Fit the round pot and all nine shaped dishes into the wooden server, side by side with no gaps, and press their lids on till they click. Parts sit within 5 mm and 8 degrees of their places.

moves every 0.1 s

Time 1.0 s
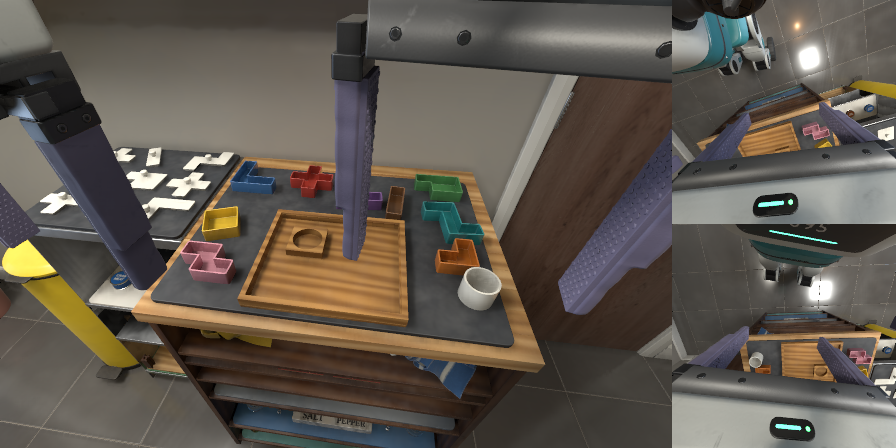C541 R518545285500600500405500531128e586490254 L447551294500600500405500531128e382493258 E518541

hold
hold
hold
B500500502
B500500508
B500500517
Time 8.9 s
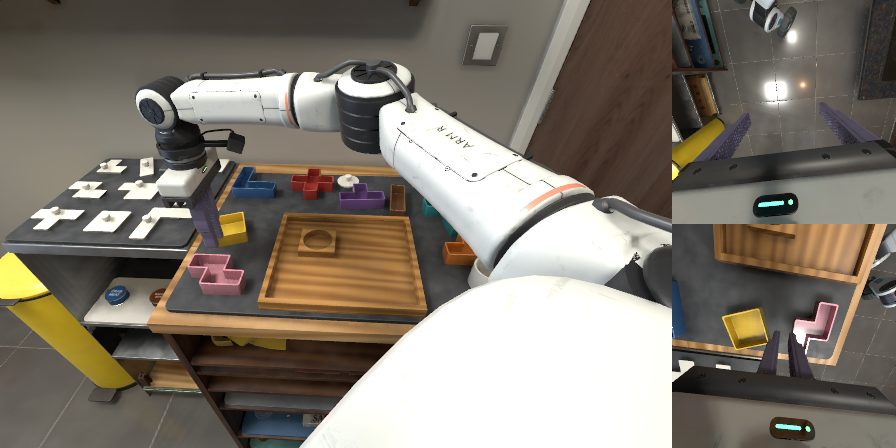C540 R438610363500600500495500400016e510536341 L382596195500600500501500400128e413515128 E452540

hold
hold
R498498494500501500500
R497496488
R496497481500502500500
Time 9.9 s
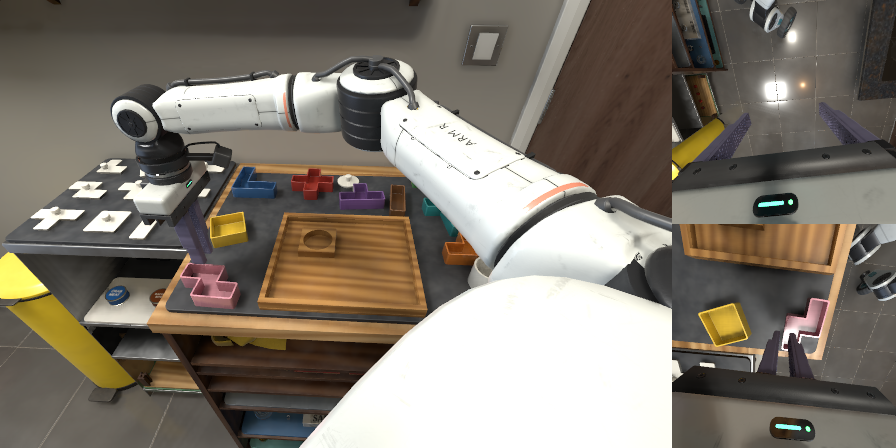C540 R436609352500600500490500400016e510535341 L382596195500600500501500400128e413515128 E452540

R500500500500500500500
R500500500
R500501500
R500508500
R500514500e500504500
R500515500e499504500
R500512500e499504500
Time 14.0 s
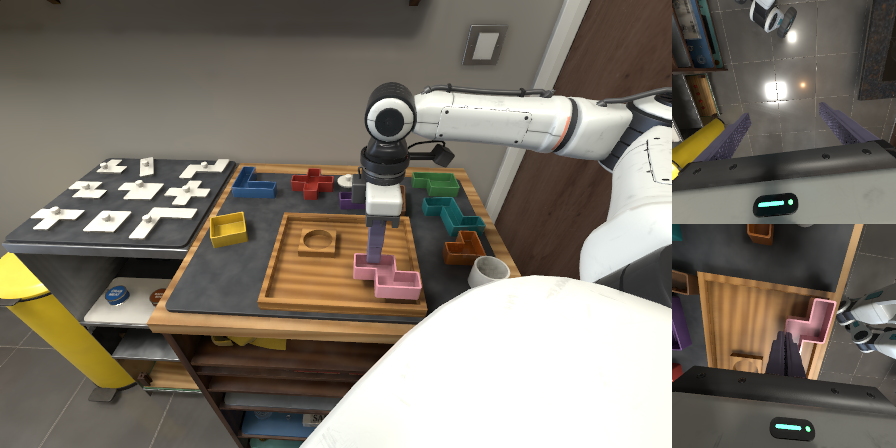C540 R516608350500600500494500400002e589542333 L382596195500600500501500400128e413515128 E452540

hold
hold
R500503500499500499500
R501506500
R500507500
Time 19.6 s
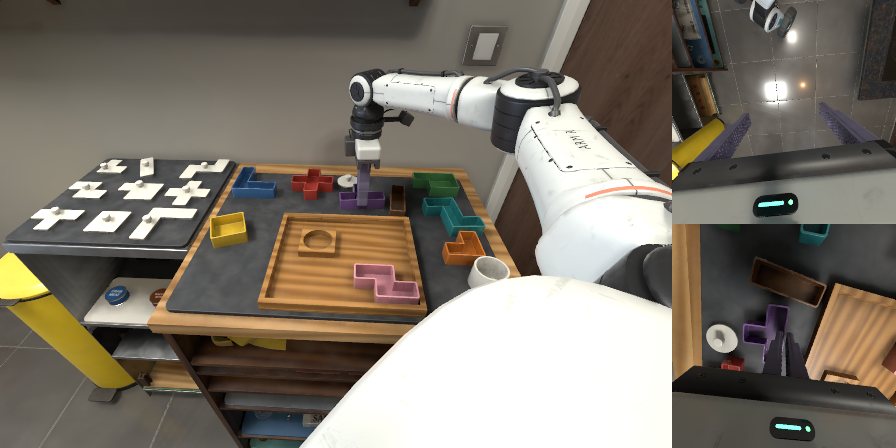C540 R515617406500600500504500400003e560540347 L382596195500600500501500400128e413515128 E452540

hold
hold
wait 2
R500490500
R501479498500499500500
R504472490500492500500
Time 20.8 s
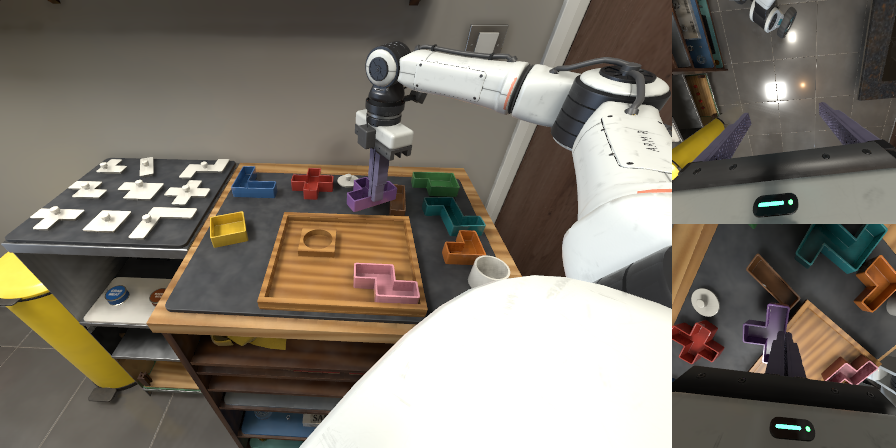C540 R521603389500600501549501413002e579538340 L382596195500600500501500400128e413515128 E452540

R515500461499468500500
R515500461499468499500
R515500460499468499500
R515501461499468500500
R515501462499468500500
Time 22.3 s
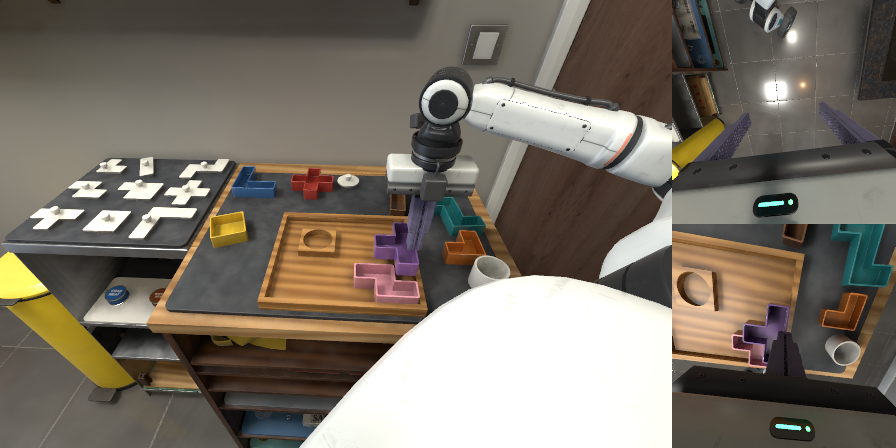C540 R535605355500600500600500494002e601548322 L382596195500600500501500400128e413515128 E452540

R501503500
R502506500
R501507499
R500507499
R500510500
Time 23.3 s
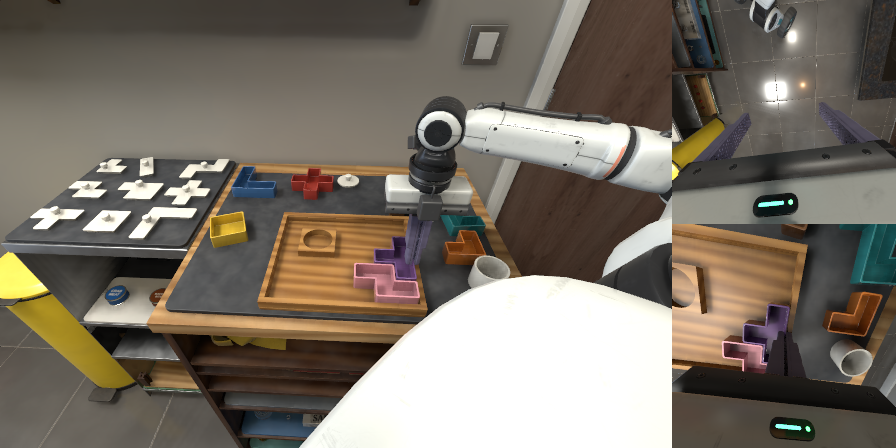C540 R535614354500600500600500494002e602547321 L382596195500600500501500400128e413515128 E452540

R500501500
hold
R500500500
hold
R500500500500500500512
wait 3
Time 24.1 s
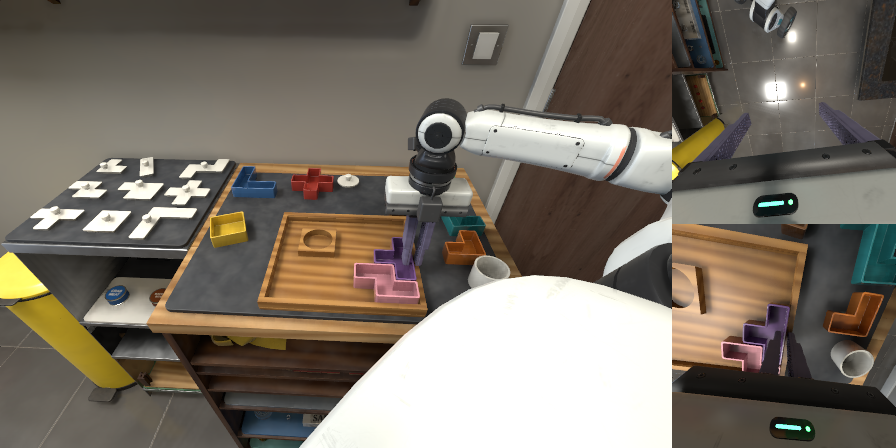C540 R535615354500600500600500494014e602548321 L382596195500600500501500400128e413515128 E452540

hold
hold
R500489500
R500478504
R499478522500501500503
R497484541500502500500
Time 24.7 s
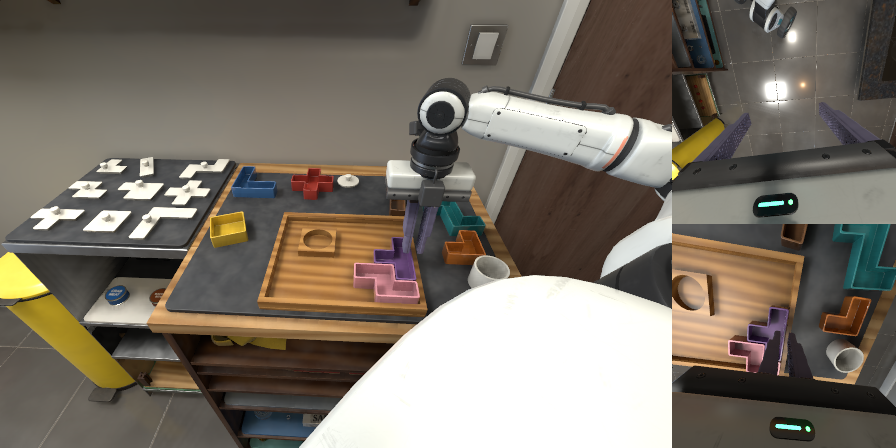C540 R535607359500600500600500493014e601547323 L382596195500600500501500400128e413515128 E452540

R496490551500503500500
R496496553500503500500
R497499553501503500500
R497501554501503500500e471489521
R497504553501503500500e467487521
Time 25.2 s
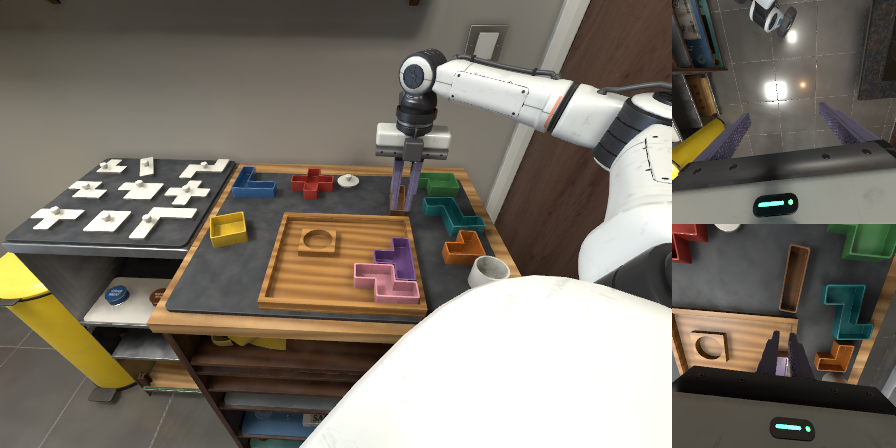C540 R533605387500600499599500488017e587542335 L382596195500600500501500400128e413515128 E452540

R497508550501503500500e466489519
R498510537502502500500
R499510523
R500506511502501499500
hold
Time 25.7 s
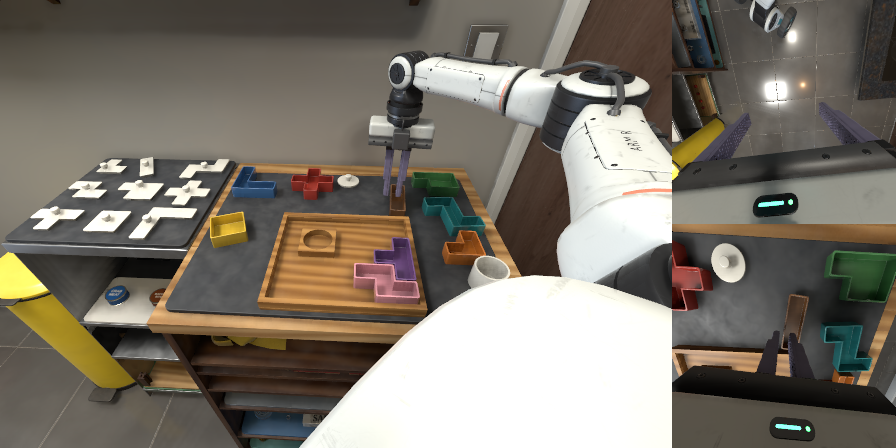C540 R532609404500600499599500484017e574538342 L382596195500600500501500400128e413515128 E452540

R500501500501500500500
hold
R501502500
R500508500
R500514500
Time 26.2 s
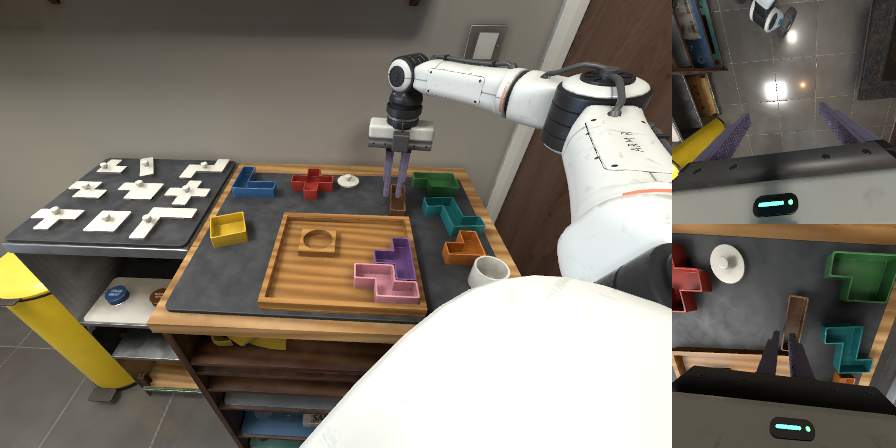C540 R532612404500600500599500484017e574539342 L382596195500600500501500400128e413515128 E452540

R500515500
R500512501
R500509500
R500505500
R500503500
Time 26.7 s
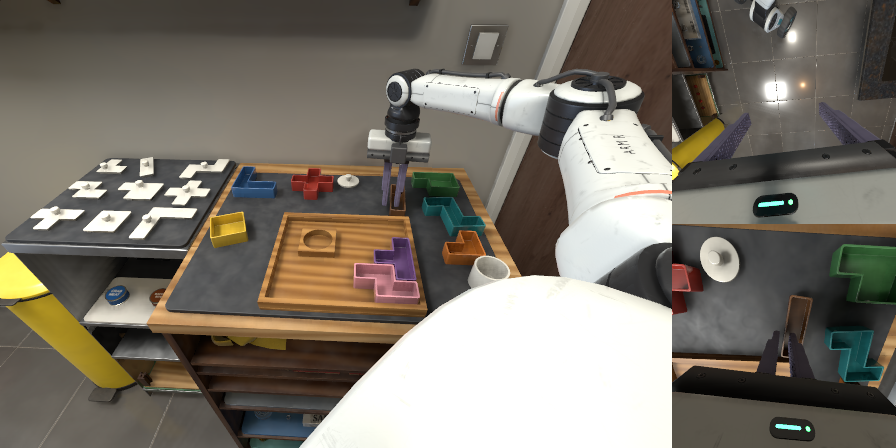C540 R532617405500600500599500484017e574540342 L382596195500600500501500400128e413515128 E452540

R500501500
hold
hold
R500500500500500500483
hold
hold
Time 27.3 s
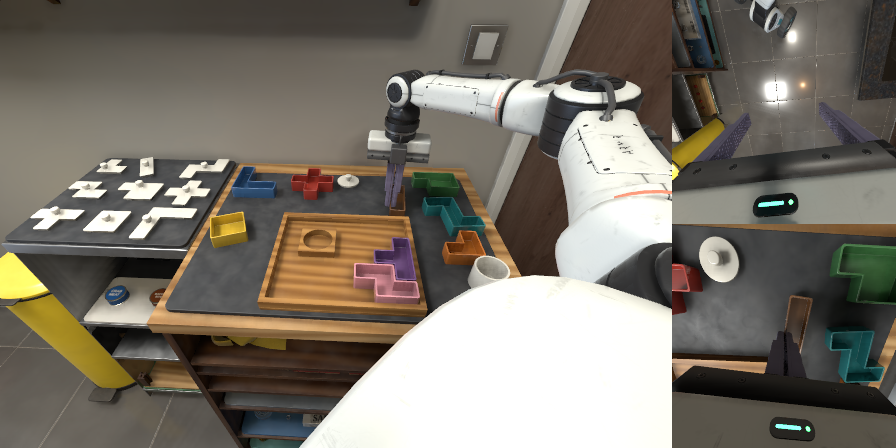C540 R532617405500600500599500484003e574540342 L382596195500600500501500400128e413515128 E452540

hold
hold
hold
R500489500
R499478498500501500500
R492470491500506500500
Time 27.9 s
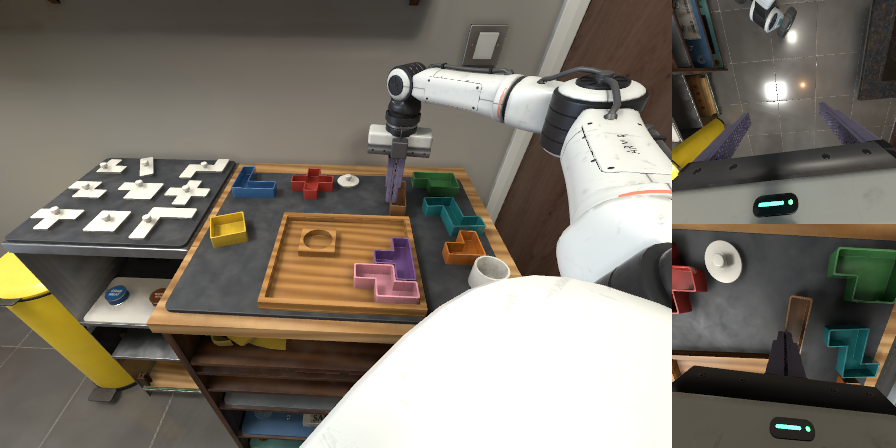C540 R532612404500600500599500484002e574539342 L382596195500600500501500400128e413515128 E452540

R484468483500512500500
R476476474500518500500
R471487467499522500500
R469495464499524500500e499494500
R469498464499525500500e497494501
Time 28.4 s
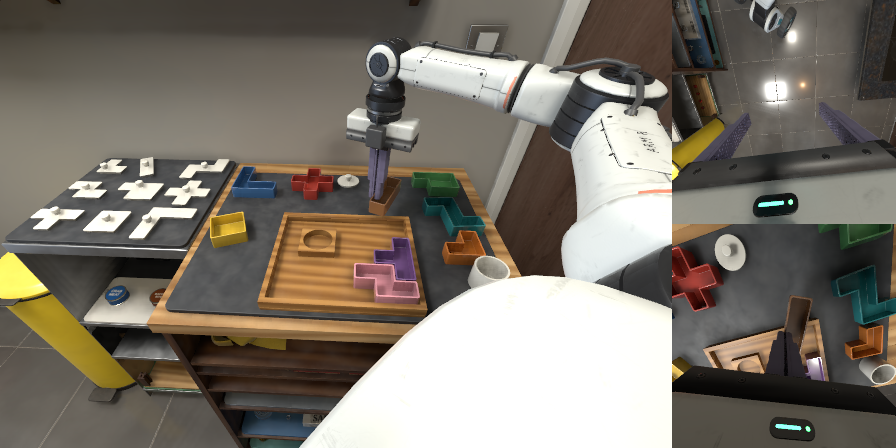C540 R519602389500600501587500451002e576537341 L382596195500600500501500400128e413515128 E452540

R469499464499525500500
R469500464499525500500
R468500465500524500500
R468500465500524501500
R469500464499525501500
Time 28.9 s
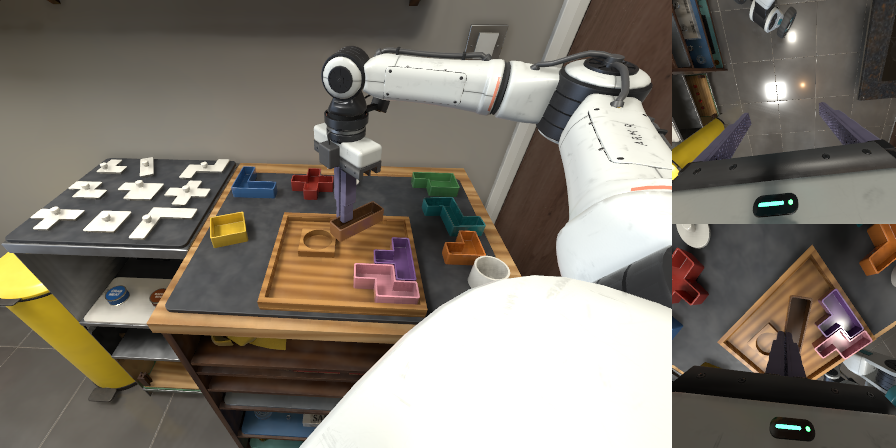C540 R501602370500600501555501416002e572535343 L382596195500600500501500400128e413515128 E452540

R469500464499525500500
R468501465499525500500e478490506
R469503465500525500500
R470507465500524500500
R472511467499522501500
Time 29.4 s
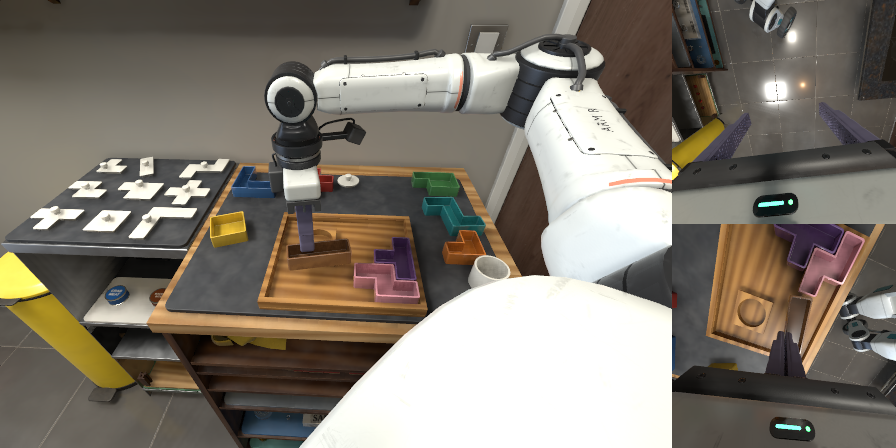C540 R484603350501600501511501401002e558531346 L382595195500600500501500400128e413515128 E452540

R480513478499516501500
R489513488499509500500
R496508495
hold
hold
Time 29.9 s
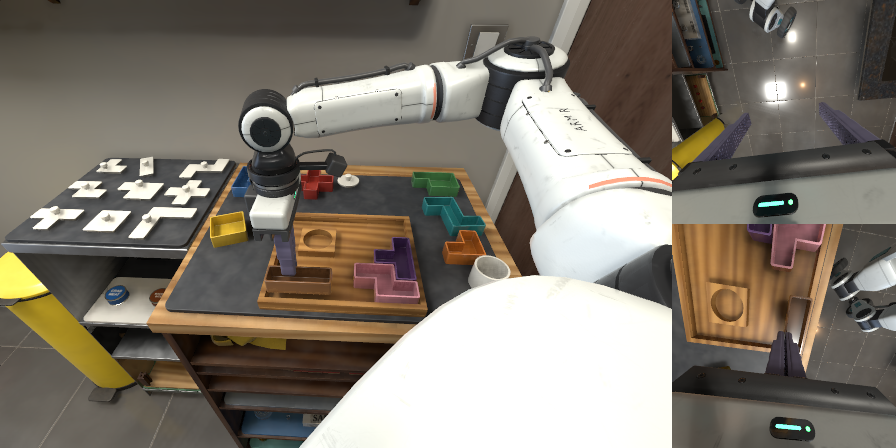C540 R478608343501600500494500400002e552532347 L382595195500600500501500400128e414515128 E452540

hold
R499503500
R499506500
R499507500
R500507500
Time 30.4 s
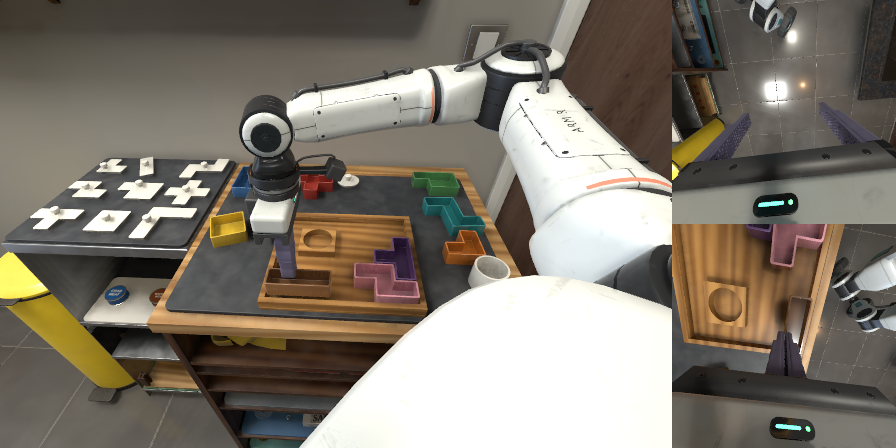C540 R478610343500600500495500400002e552533348 L382595195500600500501500400128e414515128 E452540

R501508500
R501510500
R500508500
R499504500
hold
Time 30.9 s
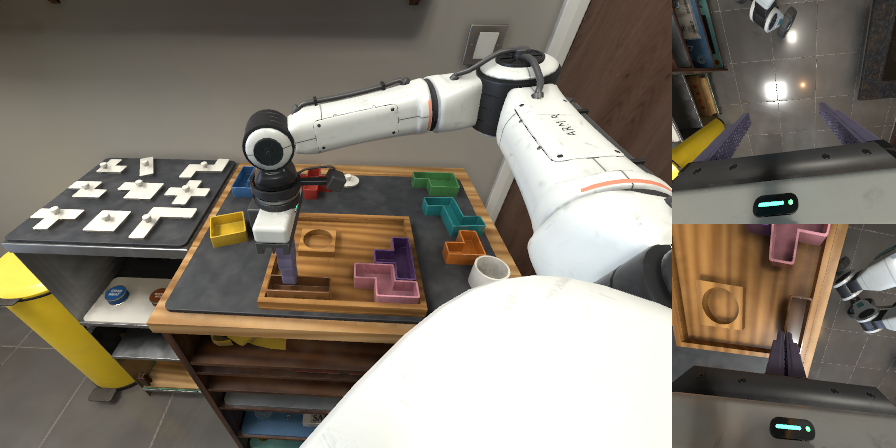C540 R478615343500600500495500400002e551535348 L382595195500600500501500400128e414515128 E452540

R500501500
hold
hold
R500500500500500500512
hold
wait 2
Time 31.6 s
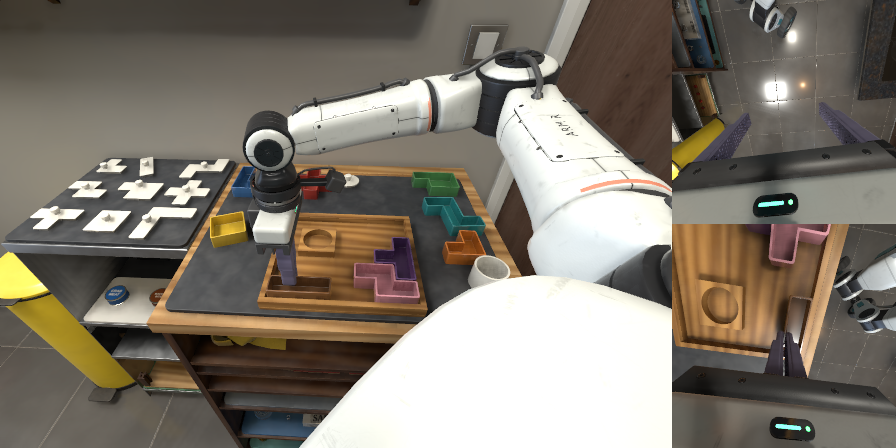C540 R478615343500600500495500400014e551535348 L382595195500600500501500400128e413515128 E452540

hold
hold
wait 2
R501488500500501500503e502492499
R504478501500502500500
R516478509500508500500
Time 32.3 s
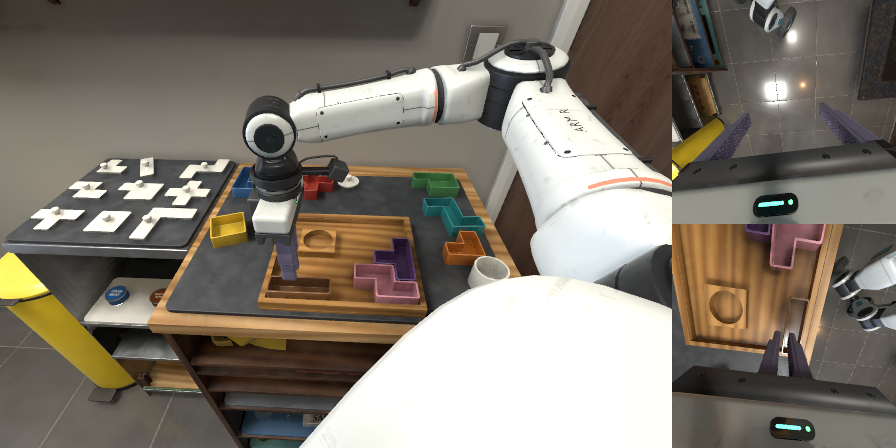C540 R481608345500600500489500401014e556532347 L382596195500600500501500400128e414515128 E452540

R529484518500515500500
R536490523500518500503
R537495523500518500500
R537499522500518499500
R537500522500519499500
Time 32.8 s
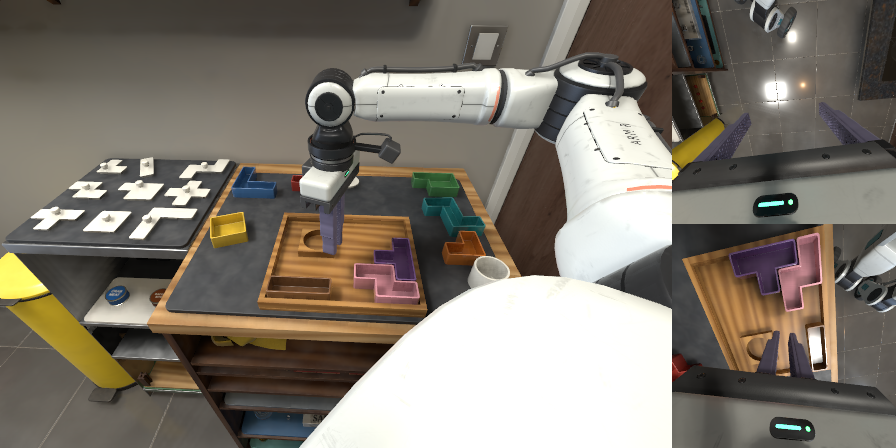C540 R499605356500600500458500409017e571536343 L382596195500600500501500400128e413515128 E452540

R537500522500519500500
R537500522501518500500
R537500522501518499500
R536500522500519499500
R537500522500519499500
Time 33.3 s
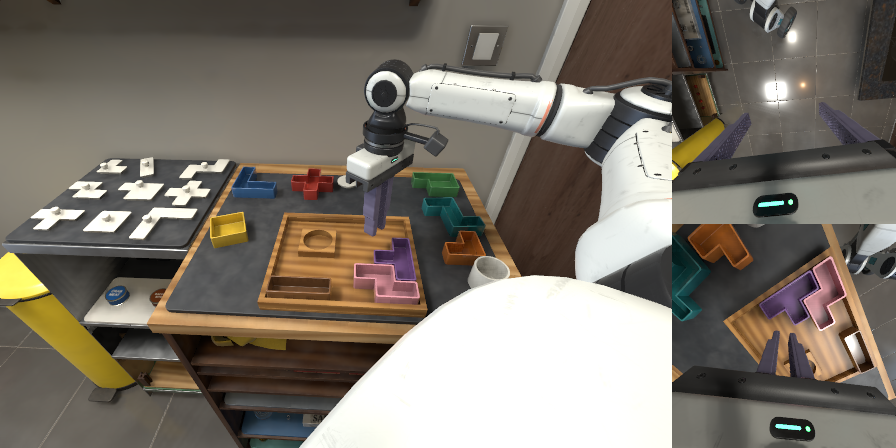C540 R520605368500600500429500430017e586541336 L382596195500600500501500400128e413515128 E452540

R537500522500518500500
R537500522500518500500
R537500522500518499500
R536500522501519499500
R537501522501519499500
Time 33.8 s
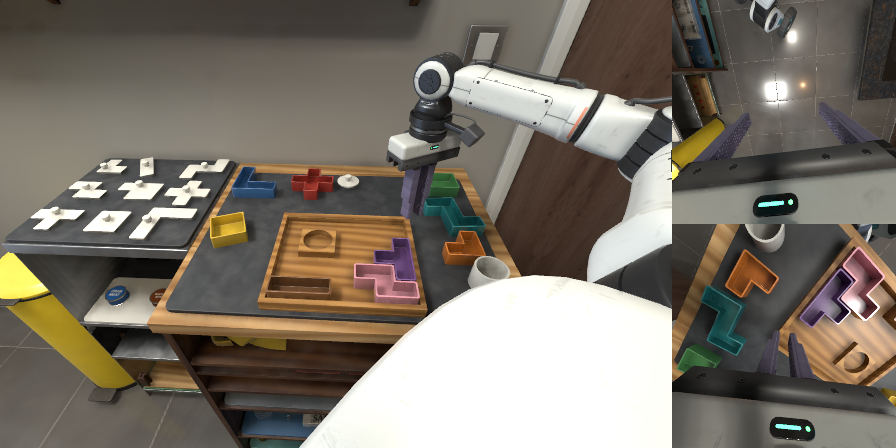C540 R540605380500600500408500460017e594544329 L382596195500600500501500400128e413515128 E452540

R537501522500518500500
R536502522500518500500e505505494
R536504522500518499500e503504496
R534506521501517499500e501502497
R525508516501513500500e501500499
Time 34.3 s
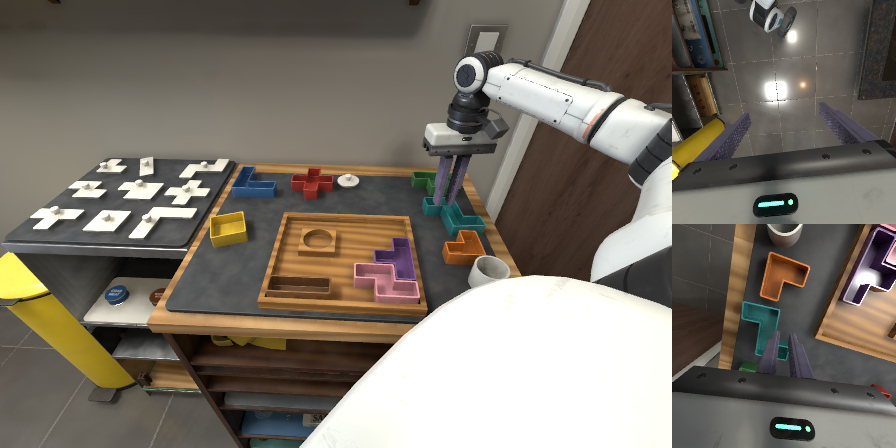C540 R561608393499600500400499494017e597546327 L382596195500600500501500400128e413515128 E452540

R516509510501508500500e500501500
R508506505
R502502501500501499500
hold
hold
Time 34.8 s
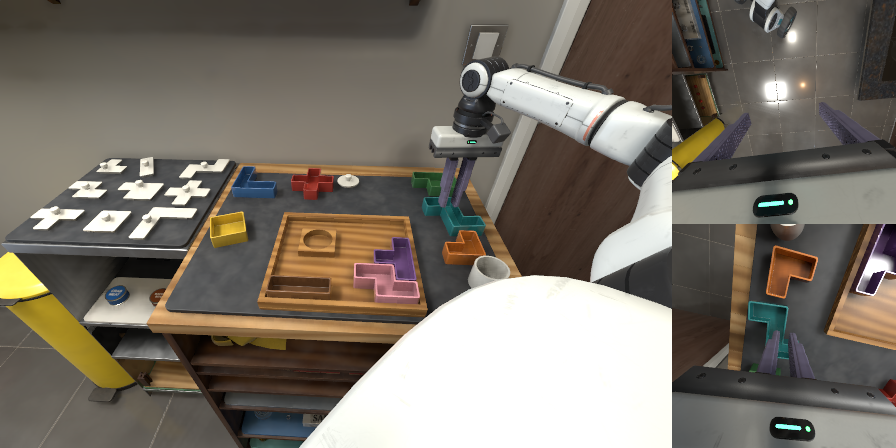C540 R563609394500600500400500498017e597546327 L382596195500600500501500400128e413515128 E452540

R500508501
R500515502
R500515502
R499512500
R499508500
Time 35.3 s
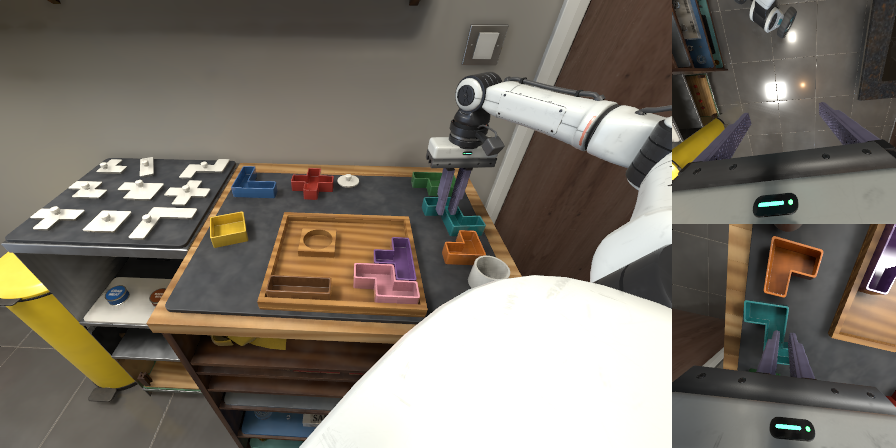C540 R563616394501600500400501497017e596546328 L382596195500600500501500400128e413515128 E452540

R500505500
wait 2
R500500500
hold
R500500500501500500483
hold
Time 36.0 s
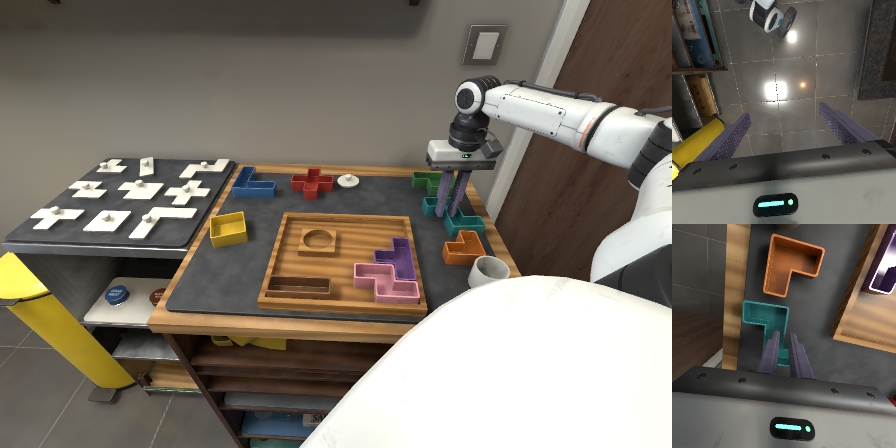C540 R563617394501600500400501497017e597546327 L382596195500600500501500400128e413515128 E452540

hold
hold
hold
hold
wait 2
R500489500
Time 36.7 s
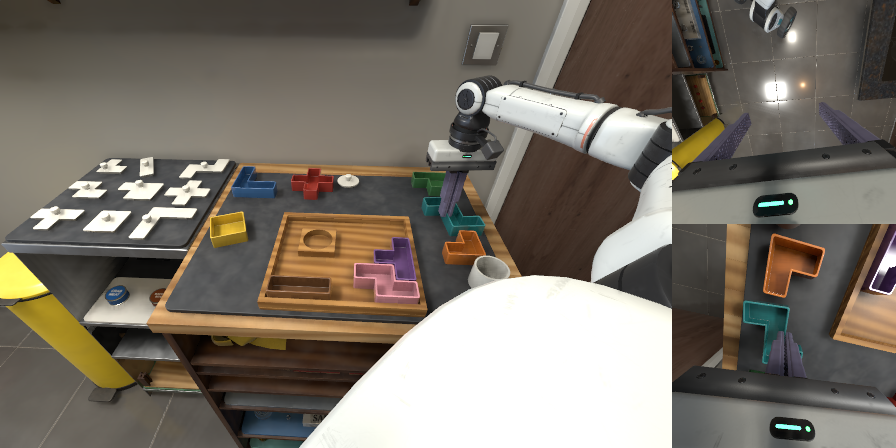C540 R563617394500600501400500497003e597546327 L382596195500600500501500400128e413515128 E452540

R498477499
R489470492
R479470484
R468479477500501500500
R461490472499502500500
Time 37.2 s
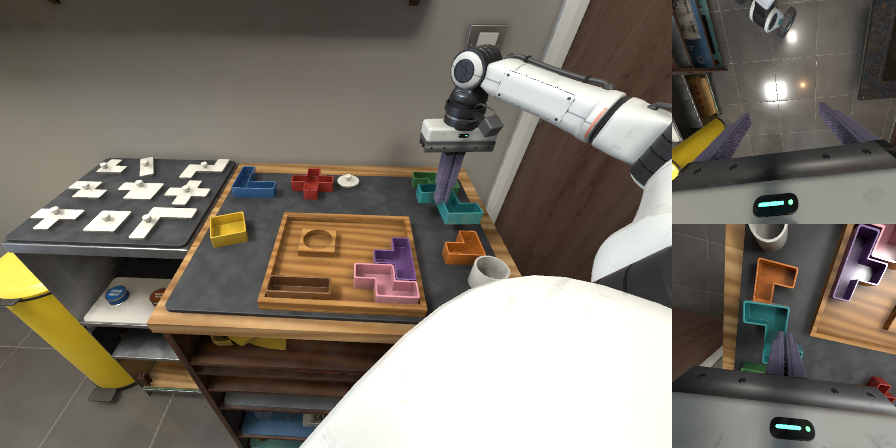C540 R554603388500600501400500498003e597545327 L382596195500600500501500400128e413515128 E452540

R458497470499502500500
R457499470
R457500469499501501500
R457500469499502500500
R457500469
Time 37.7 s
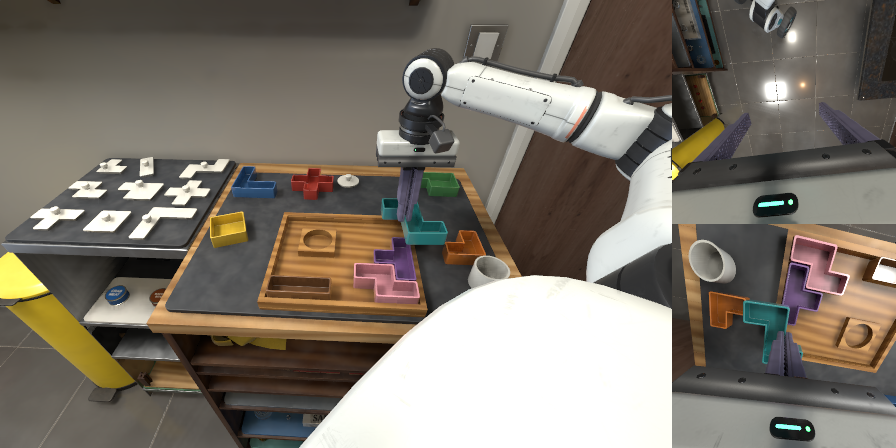C540 R530603371501600501400501502003e593543331 L382596195500600500501500400128e413515128 E452540

R457500469500501501500
R458500470500502501500e480488514 Le500499500
R458500470
R458500471500501500500
R461504471499502500500
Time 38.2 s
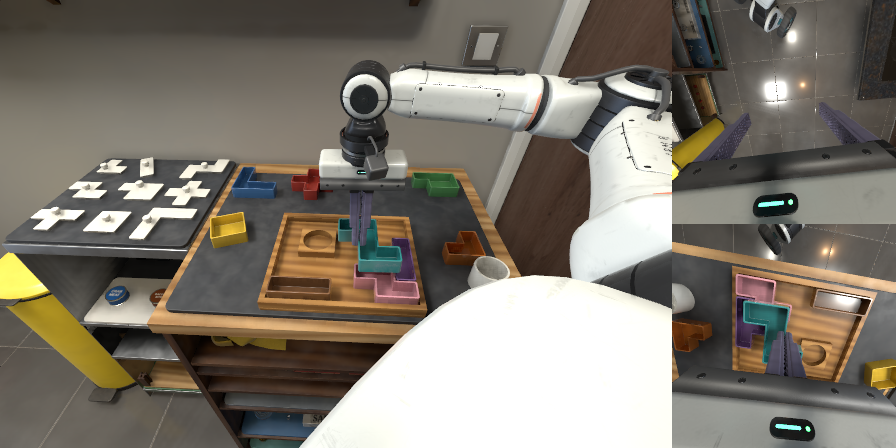C540 R507603354502600501400502504003e580537339 L382596195500600500501500400128e413515128 E452540

R470504478
R481504486
R491502494
hold
R500500500
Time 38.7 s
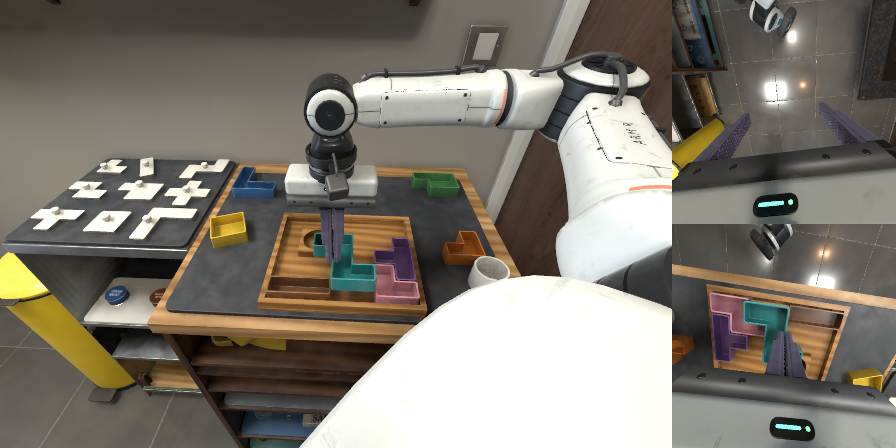C540 R497605347501600501400501506003e572535343 L382596195500600500501500400128e413515128 E452540

hold
hold
R501503500
R501506499
R500507499
R500507500
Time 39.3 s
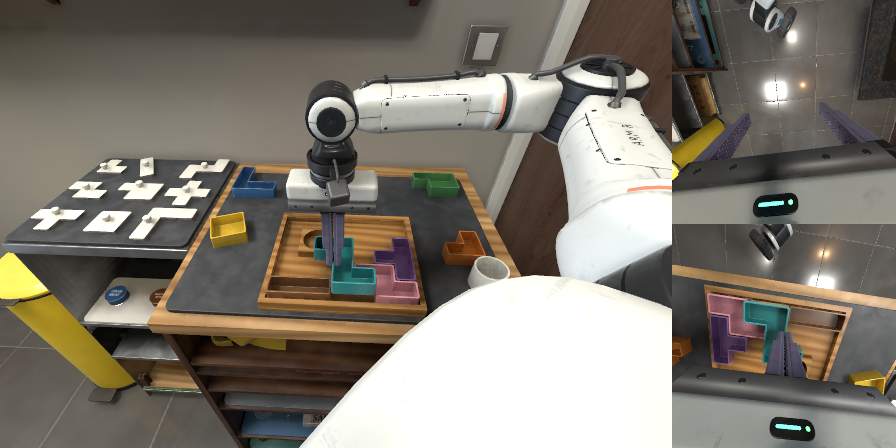C540 R498607347501600500400501506003e572536343 L382596195500600500501500400128e413515128 E452540

R500510500
R500513500
R500513500
R500511500
R500508500
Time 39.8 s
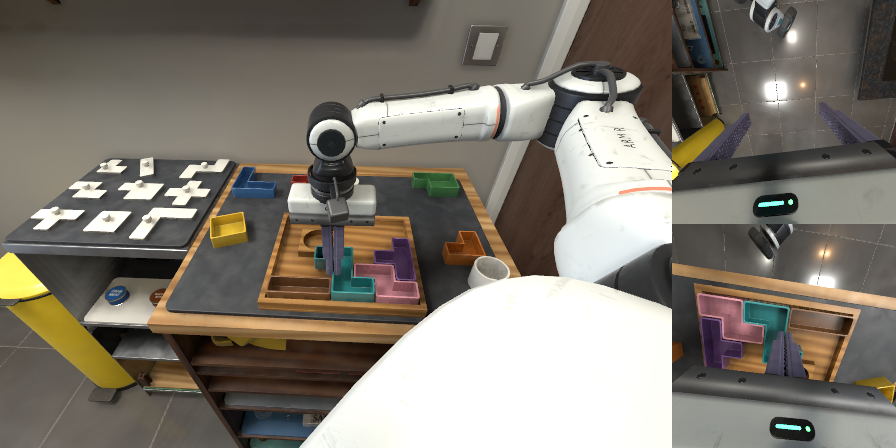C540 R498614347501600500400501506003e572538343 L382596195500600500501500400128e413515128 E452540

R500504500
hold
R500500500
hold
hold
R500500500500500500512
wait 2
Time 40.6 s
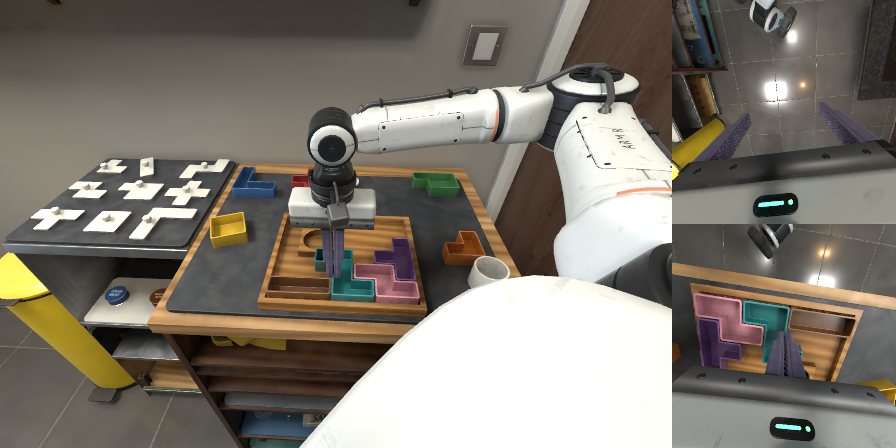C540 R498615347501600501400501506003e572538343 L382596195500600500501500400128e413515128 E452540

hold
hold
hold
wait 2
R500490500
R503480501
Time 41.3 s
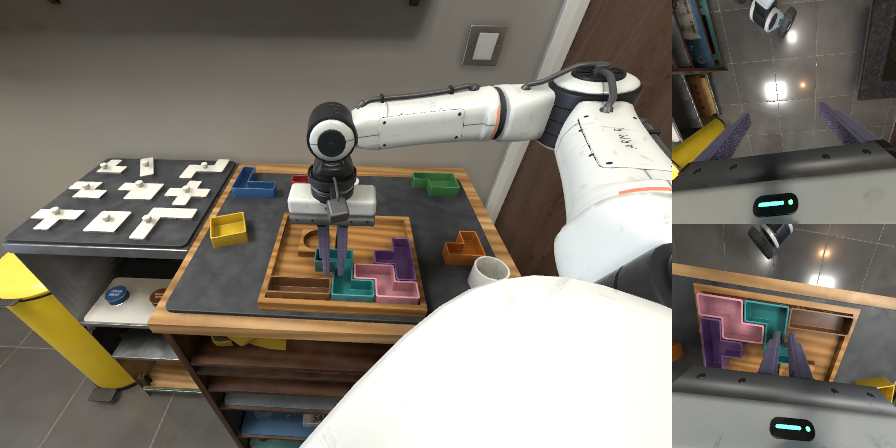C540 R498612347501600501400501506015e572538343 L382596195500600500501500400128e413515128 E452540

R519478505
R535482509
R544489511
R547495512
R547498513
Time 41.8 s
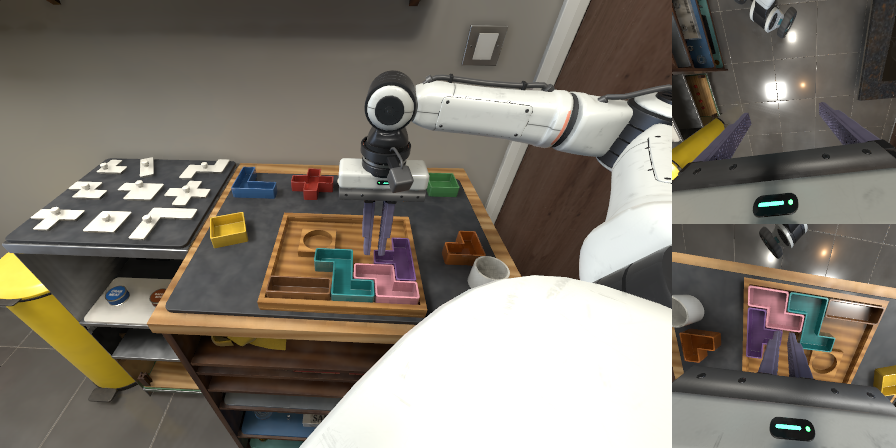C540 R519605353500600501400500505015e589542334 L382596195500600500501500400128e413515128 E452540

R547500513
R548501513e527519472
R548500513
R547500512
R547501512
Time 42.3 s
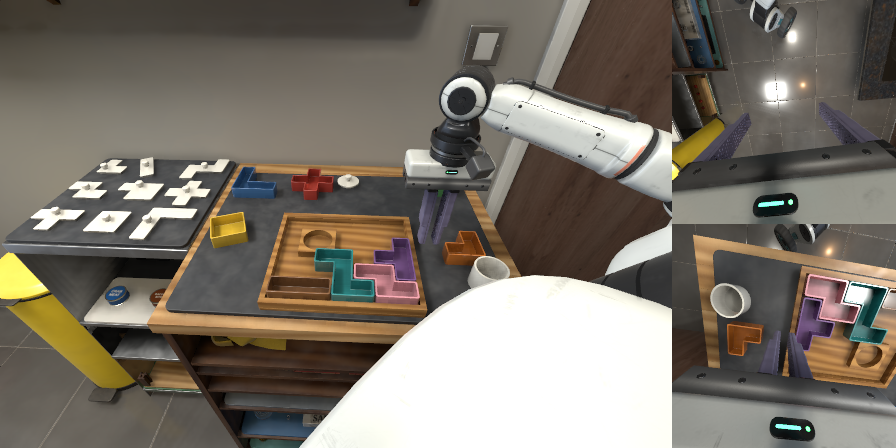C540 R545605360500600500400500505015e604551318 L382596195500600500501500400128e413515128 E452540

R547501512
R547502513
R546504513e511501481
R543507512
R532509508500500500500
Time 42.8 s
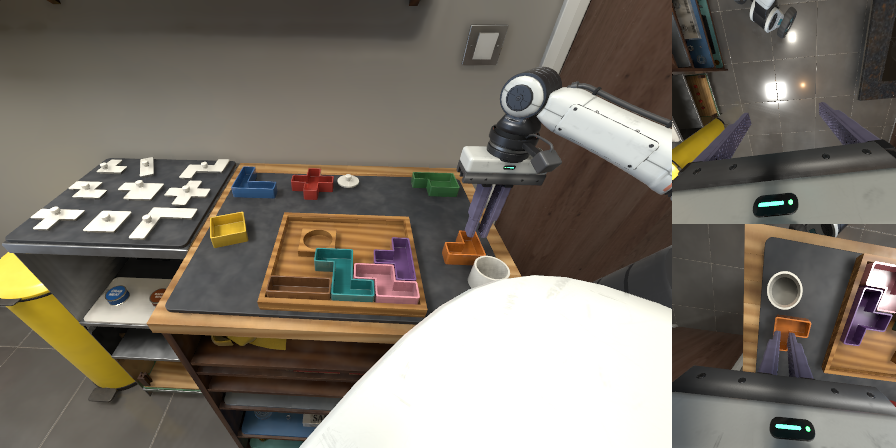C540 R570607366500600500400500505015e611554306 L382596195500600500501500400128e413515128 E452540

R519509505
R508505503
R502502501
R500500500
hold
R500501500
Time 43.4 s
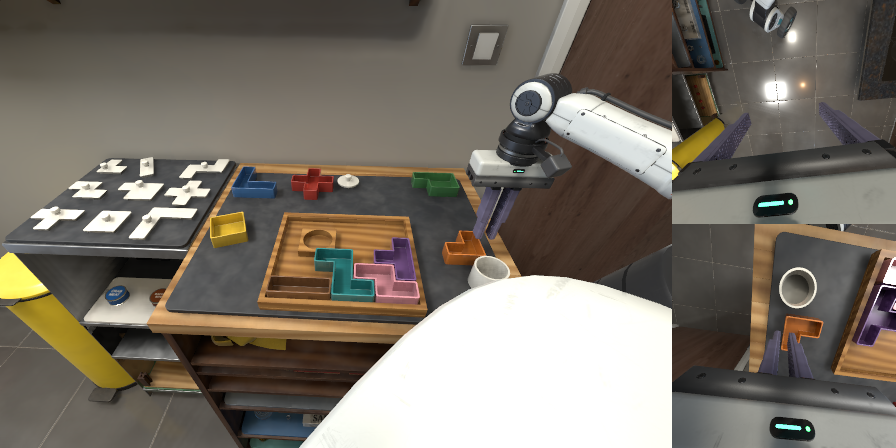C540 R573609367500600500400500505015e612554304 L382596195500600500501500400128e413515128 E452540

R500508500
R500515500
R500515501
R500512500
R499508500
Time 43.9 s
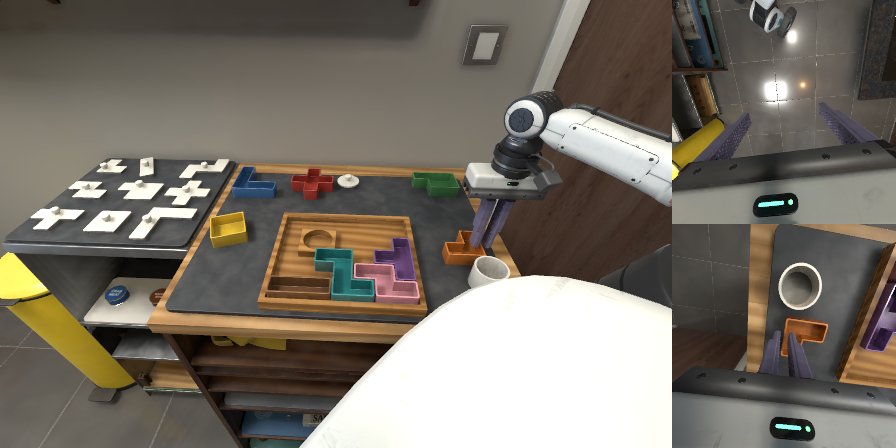C540 R573616367500600500400500505015e613554304 L382596195500600500501500400128e413515128 E452540

R499505500
R500502500
hold
R500500500
hold
R500500500500500500486
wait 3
